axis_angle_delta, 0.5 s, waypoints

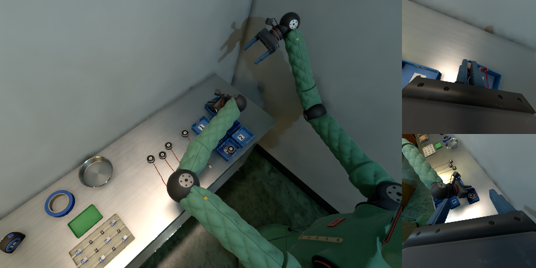R 910 -263 326, 18 79 -59, 98 -22 1, 90. L 946 -62 61, 73 18 -65, 24 -97 0, 9. Camera 413 497 1041, 36 -36 -86, -62 -78 6

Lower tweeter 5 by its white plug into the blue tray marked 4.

right position: 0.1 -0.1 0.0
left position: 0.2 -2.2 -2.1; rotation: 0.10 -0.29 0.95 2.7; gripper: 0.0
